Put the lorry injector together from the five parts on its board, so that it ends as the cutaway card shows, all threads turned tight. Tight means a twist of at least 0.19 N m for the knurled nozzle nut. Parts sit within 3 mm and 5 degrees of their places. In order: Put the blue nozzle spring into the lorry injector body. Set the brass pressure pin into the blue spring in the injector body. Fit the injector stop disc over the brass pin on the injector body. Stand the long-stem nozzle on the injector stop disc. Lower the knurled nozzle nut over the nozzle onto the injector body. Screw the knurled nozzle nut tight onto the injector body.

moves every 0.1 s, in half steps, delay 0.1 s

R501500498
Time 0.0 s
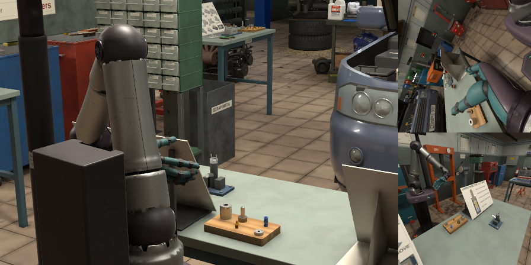C516 R489622633584510554547537420096t515488623i521606624m504606625r487607622l472604602e462549573

R501496498
R501486498e500488500
R500472497e500474500
R500460497e499460502
R500450497e501452498
R501442498e502448494
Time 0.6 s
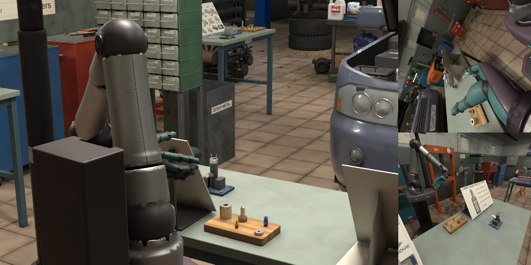C516 R489615633584510554547537420096t515488623i521606624m504606625r487607622l472604602e462543573

R503440497e502448494
R503444497e501450498
R500448497e500450500
R501450498e499452502
R501452498e497452503
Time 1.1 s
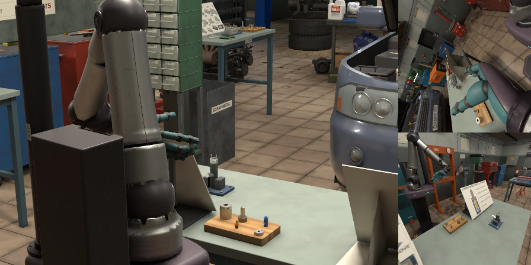C516 R489604633584510554547537420096t515488623i521606624m504606625r487607622l472604602e463531572

R501452498e499452502
R500452497e499452502
R500450497e500452500
R501450496e500452500
R503452497e500452503
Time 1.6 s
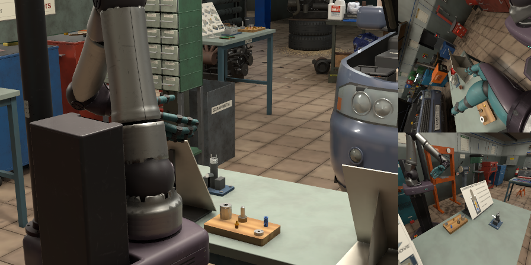C516 R489592633584510554547537420096t515488623i521606624m504606625r487607622l472604602e463520572

R503454497e499452504
R501452498e497452503
R501452498e499452502
R500454497e497452503
R500462497e496454510
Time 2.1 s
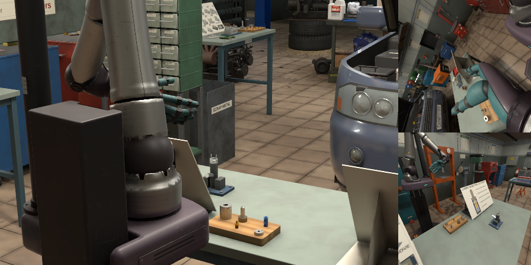C516 R489581633584510554547537420096t515488623i521606624m504606625r487607622l472604602e463509572

R500476497e495468509
R501488498e498484506
hold
hold
hold
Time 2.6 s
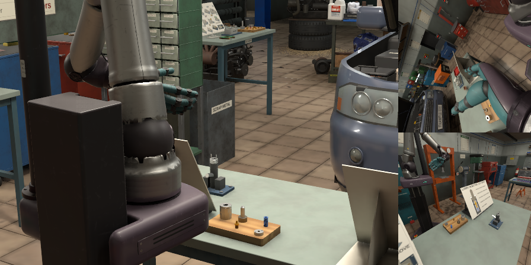C516 R489578633584510554547537420096t515488623i521606624m504606625r487607622l472604602e462505574

hold
hold
R503500497502500501500
R508508497503502503500
R514520496506504508500
R521534497509508514500
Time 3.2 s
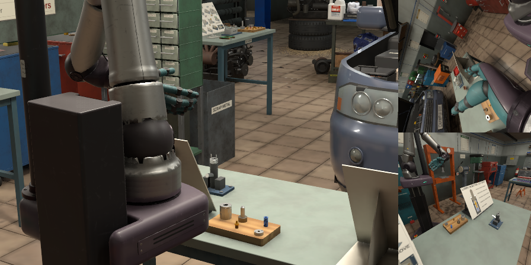C516 R490580633584511553546540420096t515488623i521606624m504606625r487607622l472604602e462505574

R530546496516512519500
R536560495519516524500
R540574490525520529500
R544586485531528535500
R545594481537534537500e524504521
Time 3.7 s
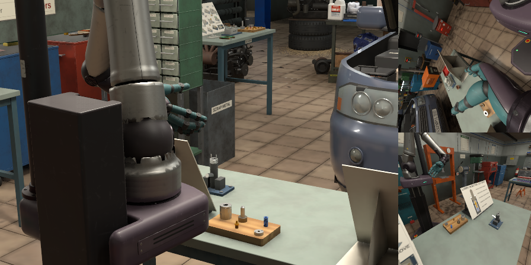C516 R499597631589520542522562425096t515488623i521606624m504606625r487607622l472604602e464506577

R545602478541542541500e529506522
R541608474546548542500e533506520
R538610472551556545500e533506520
R531610471556564546500e538506520
R526608473560574547500e542506518
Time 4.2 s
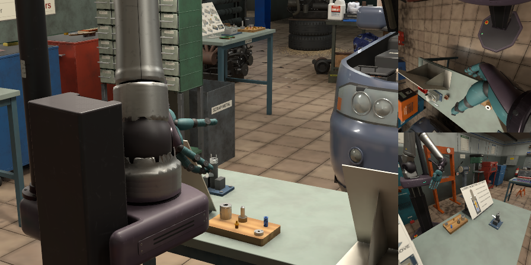C516 R507622625591538514471586457096t515488623i521606624m504606625r487607622l472604602e471507582

R522604477561582545500e545508518
R520596483565588544500e548508515
R521584491568594541500e552508510
R524572500569600539500e554508507
R530558508569604536500e557510504
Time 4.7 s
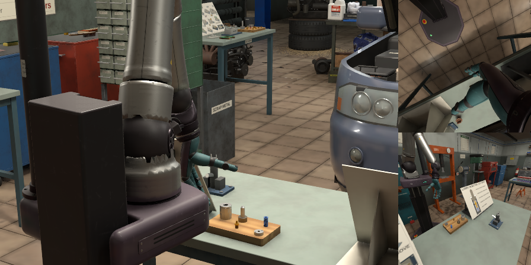C516 R511642621575564483441576528096t515488623i521606624m504606625r487607622l472604602e482509586

R538546511569604533500e560510501
R548532515569604531500
R559520514569604528500
R572506512567600524500
R583496505565596519500
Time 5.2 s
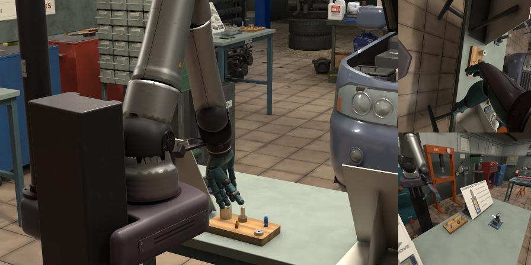C516 R523651625534592480489525596096t515488623i521606624m504606625r487607622l472604602e494512586

R589486498562590517500
R591480486560584513500e548510484
R589474479556576509500
R585472473551568505500
R579470470546560502500
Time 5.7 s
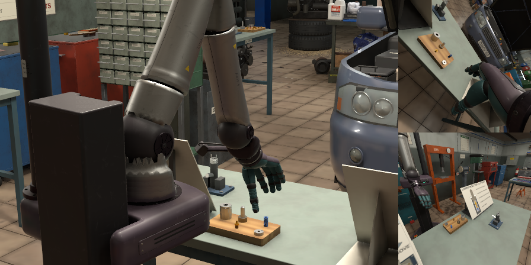C516 R540647624521598504544487589096t515488623i521606624m504606625r487607622l472604602e505514582

R569472467538552502500
R557474468533542499500
R546478471525534498500
R534484476520524499500
R523490483513516498500
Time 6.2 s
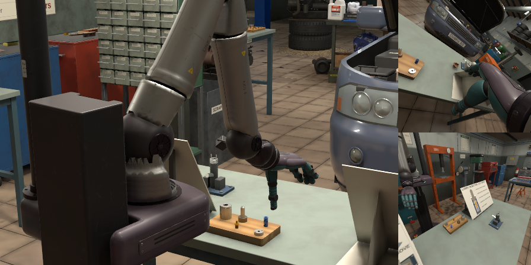C516 R553641618525595520569468564096t515488623i521606624m504606625r487607622l472604602e511515578

R509494489
hold
R500498497
R500498497500500500500
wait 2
B503503500
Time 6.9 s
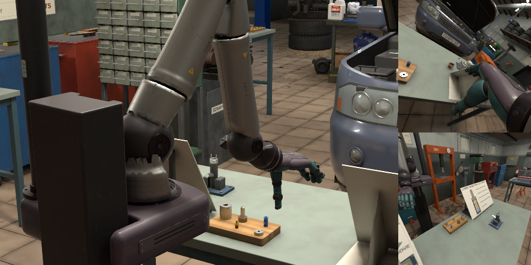C516 R555641617526594522571466561096t515488623i521606624m504606625r487607622l472604602e511515578

B511511501
B521520503
B531529504
B538536504
B542540505
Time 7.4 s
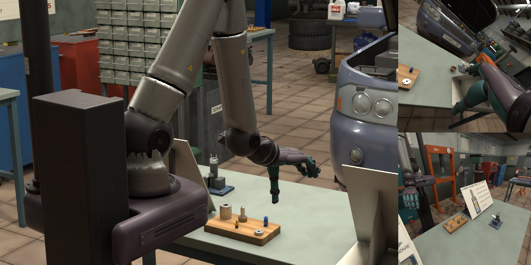C516 R553640635526594522571466562096t515488623i521606624m504606625r487607622l472604602e510515596

R499500501 B544542505
B543542505
B541539505
B536534504
B529527503
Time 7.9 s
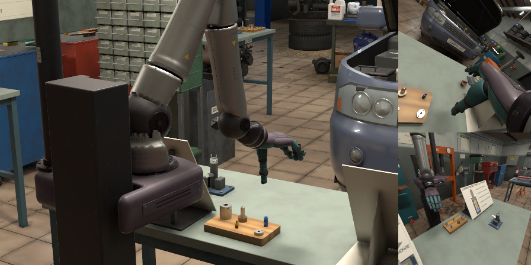C516 R549641669525594522570466563096t515488623i521606624m504606625r487607622l472604602e507515628

B520519502
B510509502
hold
hold
hold
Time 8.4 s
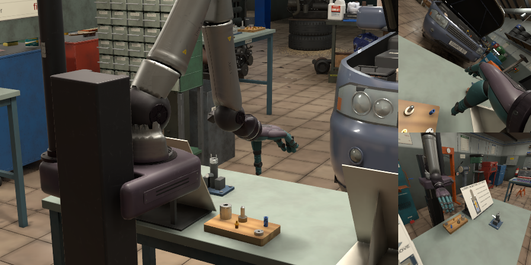C516 R548640676525594523569466563096t515488623i521606624m504606625r487607622l472604602e506515636

hold
hold
hold
hold
hold
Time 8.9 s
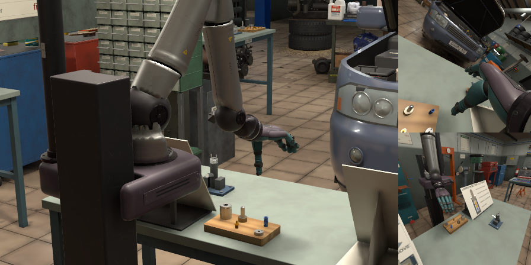C516 R548641676525594523569466564096t515488623i521606624m504606625r487607622l472604602e506515636

Rm500498500
Ri498500500m500481499r500489501l500498501
Ri496500500m500456485r500458494l502476507
Ri495500500m502445462r502437467l506446496
Rm502459456r503449448l507439468
Ri498500500m502482469l505461455
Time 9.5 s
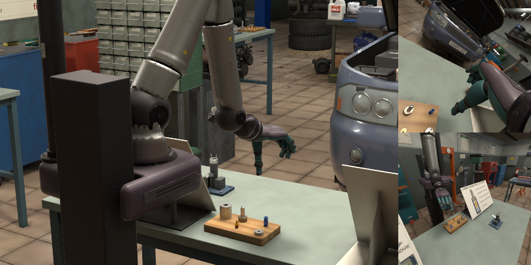C516 R548641676525594523569466564073t515488623i516605624m505548591r489543591l477550598e506515636

Rl501489465
Rm500499494l500501484
Rt500501500i500499500m500500495r500501495l500501494
R496506499499500501500t500512501i500489501
R493516499497500503500t500514501i500488501
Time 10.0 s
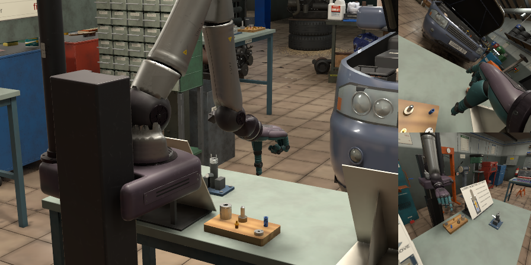C516 R548641676525594523569466564070t515489623i516604624m506543575r490540568l478539561e507515636

R492534500490500510500t500515501i500485501
R492552500482500519500t500513500i500486500
R493566502476500526500t500513500i500487500
R494572503474500528500t500507500i500493500
R497576503476500526500t500513499i500489499m500500499r500500498l500500498
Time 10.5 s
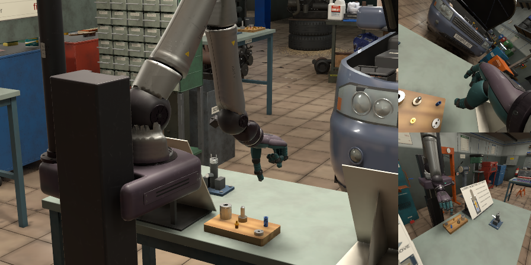C516 R547651676513598512573482567036t515511624i516581625m506544574r490540566l478539560e510520641

R500576500480500522500t500503500i500496500m500500501r500500499l500500499
R501568499486500515500t500502500m500500501
R500550497t501509499i501490499m500500499
R499530499t501522495i502477495m500500497r500500497l501501498
Rt499499500i499502500m501500500r500500501l501500501
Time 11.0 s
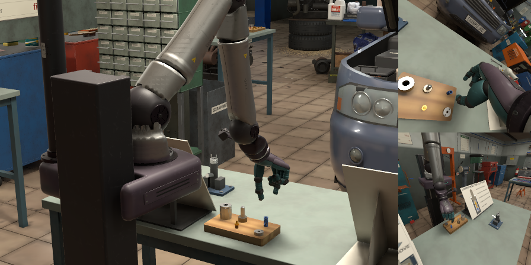C516 R546666676500600500574500568020t516522624i516570625m506543574r490540565l478539559e517528647

Rm500500502
R500500497m500500502
Rt500494501
hold
hold
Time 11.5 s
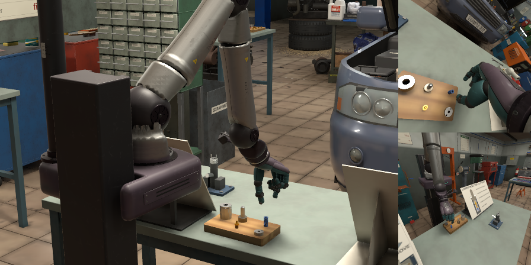C516 R546668676500600500574500568028t515517625i515576625m506543574r490540566l479539560e518529648

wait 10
R500498497
hold
hold
hold
hold
hold
hold
R494514497t500506500i500496500
R490530496501498501500
R490548496t500506500
R494556497t500504500i500496500
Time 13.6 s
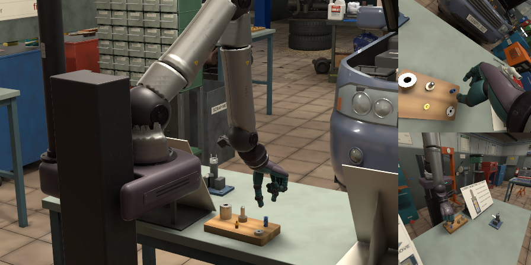C516 R545672676500600500573500568020t515522625i515572625m506543574r490540566l479539560e521533650

R497554497t500501499i500499500
R499546499t501510498i501491499m500500499r500500498l500500499
R499530499t500501500i500498500m500501500r499500500
R497518497t501508499i501492499m500500499r500500499
Rt499496501i499502501m500500501r500500501
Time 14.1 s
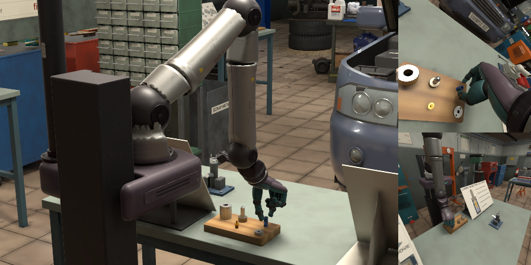C516 R544682676500600500573500568009t516530624i516565625m506544574r490540565l479539559e525542654

R500502497t500497501
hold
Rt500498500
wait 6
R499500499t500505500i500494500
R499502499499502499500
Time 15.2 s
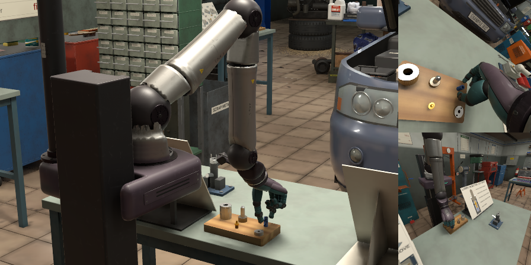C516 R544682676500600500573500568012t515527624i515566626m506543574r490540566l479539559e526543654

Rt500505500i501493500
Rt500504500i501493500
Rt500504500i501494500
Rt500504500i501493500
Rt500504500i501493499
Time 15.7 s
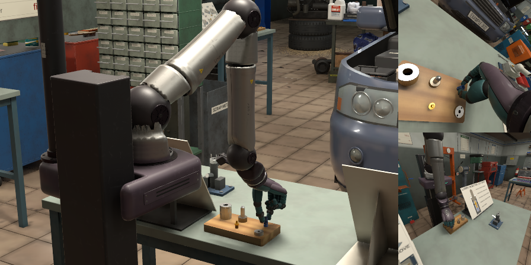C516 R544682676500600500574500568003t515532624i516558626m506543575r490540566l479539559e525543655

Rt500502499i500495498
Rt500507498i501492497m500500497r500500498l500501499
Rt501509497i502491496r500500497l501500497
Rt501510497m500500497l501500497
Ri501491497m500500497r500500497l501500497
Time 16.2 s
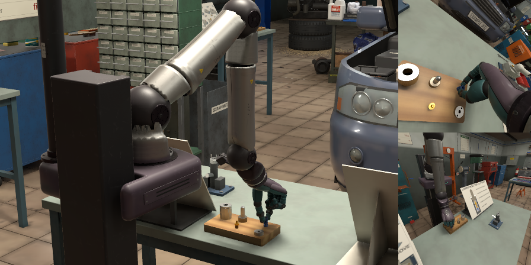C516 R544682676500600500574500568001t515533624i517556625m506544571r490540563l479539556e525543655

Rm500500497r500500497
Rm500500497r500500497l500500498
hold
Rm500500497r500500497l500500498
hold
R501496499
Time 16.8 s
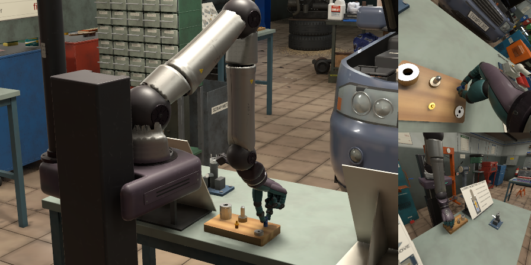C516 R544682676500600500574500568001t515534624i516556626m506544567r491540559l479539553e525543655

R499484499m500500497r500501498l500501498
R497468503
R488448522501496499500
R479434546503494497500t500506499i501493498m500501499r499502500l500501500
R466438578504488496500t500504499i501495498m500501501r499502501l500501501
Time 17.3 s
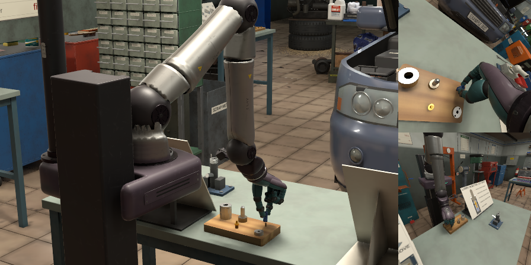C516 R543676678501600500573499569001t515534624i516556626m507544564r491541557l479540551e519535654

R456450601505482494500m500500503r499501502l500500502
R449460614507476493500r500500502l501499502
R448464618510474493500i501495499m500499503r500499502l501499502
R448466618510474493500
R449466617511474491500
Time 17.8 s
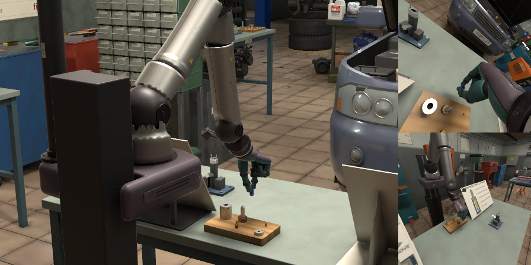C516 R534666702505600505561492579002t515533624i516557626m507544567r490541560l479540554e505530660

R449464617510474490500
R448464615510474490500
R448464618508474491500
R448466615510474493500
R449466617510474493500
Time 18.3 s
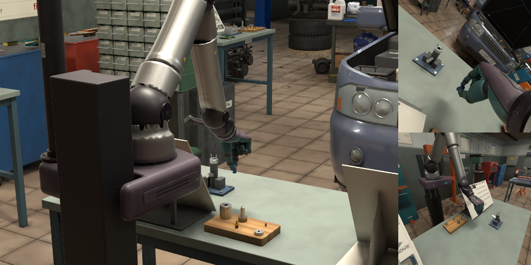C516 R521657733511598514541482590002t515533624i516556626m507544568r490541560l479540554e495530666

R451468615511476491500
R452482611508478491500
R454496602507482493500
R465506579
R475508553t501506499i501493498
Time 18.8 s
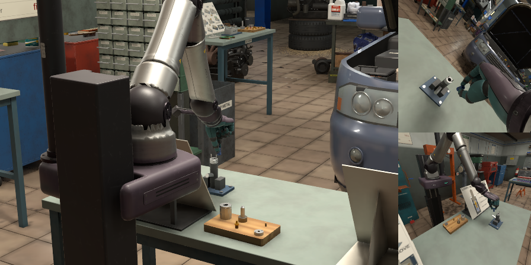C516 R512654756514597521526476594002t515533624i516556626m507544568r490541560l479540554e488536674

R488504524503498500500t501507498i501492497m500501499r500501499
R497500509m500501498l500501499
hold
Rt501506499i501495499r500500499
R500498497t501505499m500499500
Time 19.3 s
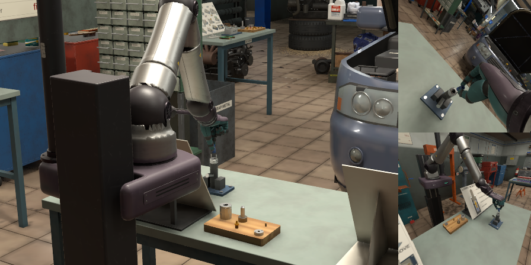C516 R510655761513597522524475594002t516533624i516556626m507545566r490542559l478541553e487539675

Ri500495499m500499501r500500501l500499501
Rt500504499
Rm500500501
hold
hold
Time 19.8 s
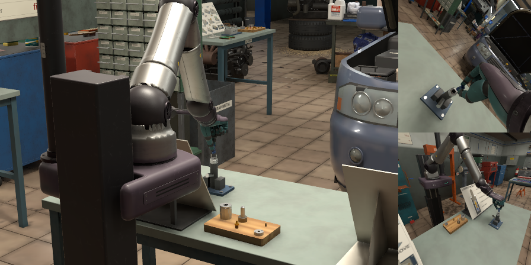C516 R510655761513596523524475594002t516533624i516556626m507544567r490542560l478540554e487539675

R501496496
hold
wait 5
R500500497501500499500
R497500497505500494500
R496502499507500493500
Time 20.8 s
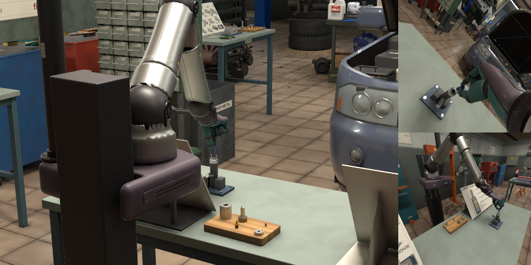C516 R510655761515596524524473593002t516533624i516556626m507544567r490542560l478540554e486539676

R496506499505500494500
R497508497
R501510496
R501512496
R500512497
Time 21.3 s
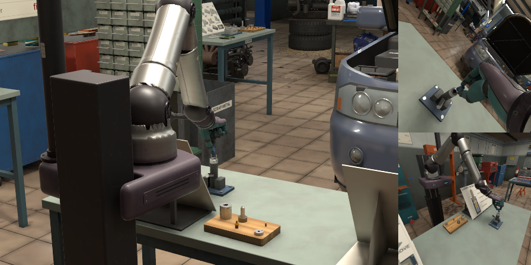C516 R509657761517595526523471593002t516533624i516556626m507544567r490542560l478540554e485540677

R500512497
R500508497
R500506497
R500506497
R500506497
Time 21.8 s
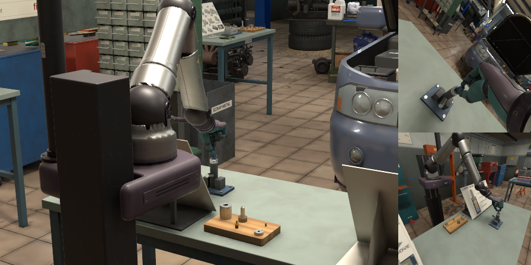C516 R509660761517595526523471593002t516533624i516556626m507544567r490542560l478540554e485542678

R500506497
R503504500496500504500t499504499i501494498m500500501r500499500
R504504504483500512500
R509502508472500518500
R507502510465500520500
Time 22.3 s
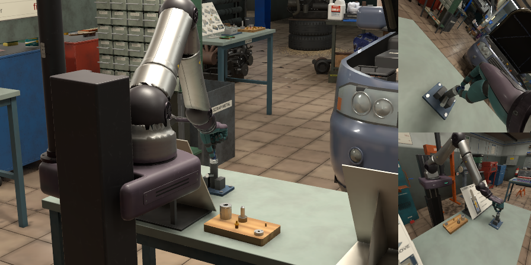C516 R510662762511598518525480595002t515533625i516556626m507544568r490541560l478540554e487543678

R507504507471500517500t500506498
R503506503482500511500t500505498i501495498
R501508499
R500508497t500505499
hold
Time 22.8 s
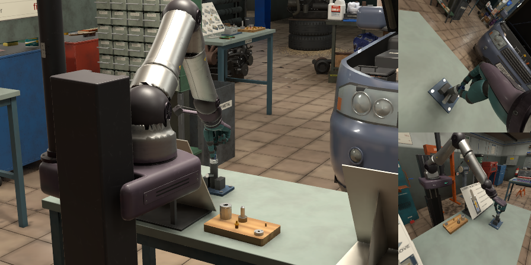C516 R510664763504600504526495596002t515533624i516556626m507544568r490541560l478540554e489545679

R500502497
hold
hold
Rt500503499i500498499
Rt500499500i500499500
Rt500498500i500502500
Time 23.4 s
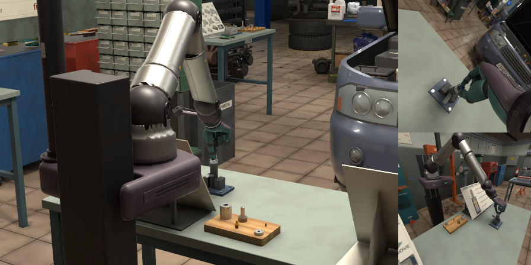C516 R510664763504600504526495596003t515532624i516557626m507544568r490541560l478540554e489545679

Rt500496500i500504500
Rt500490500i499513499m500500502r500500502l500500501
Ri499513500m500499503r500499503l501499502
Rt500495500i499509500m500499503r500499504l501499503
Rm500499503l501499503
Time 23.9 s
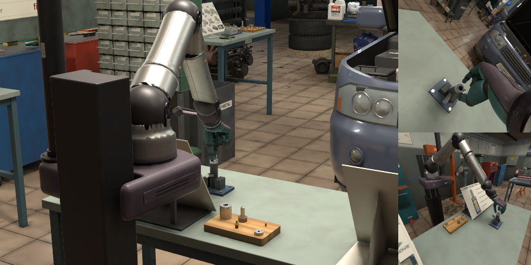C516 R510664763504600504526495596019t515522624i515570625m507543571r490540563l479539556e489545679

Rt500501500m500500502r500500502
Rm500500502r500500502l500500502
Rm499501502
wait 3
R501484496t500494500i500506500
R503468491
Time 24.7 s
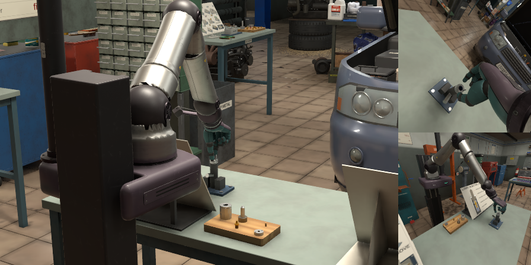C516 R510663763504600504526495596023t515521624i515573626m506544574r490540566l479539559e489545679

R509450467
R519446436500496500500
R528460403499490501500
R535484383499482501500
R536506373499476501500
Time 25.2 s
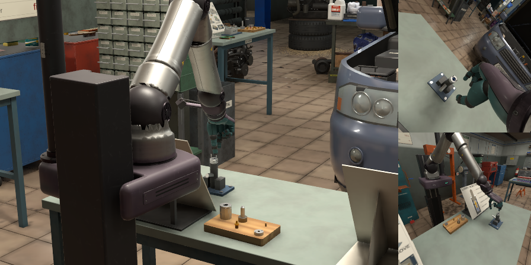C516 R515655745503600504519496598027t515517624i515576626m506544574r490540566l479539559e500533667

R536516370499474501500
R532520369497474503500
R530520367497474503500
R523520366497474503500
R518518366499474501500
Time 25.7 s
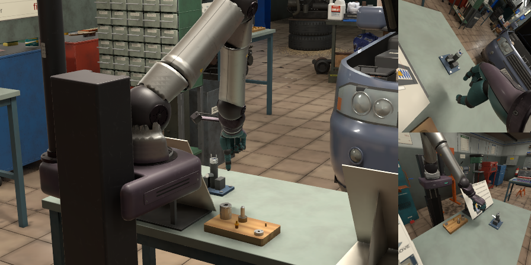C516 R522660716502600503499498600027t515517624i515576626m506544574r490540566l479539559e527534642

R511516365497474503500
R508516365497474503500
R506516364496474502500
R506518367497474500500
R505528377499478501500
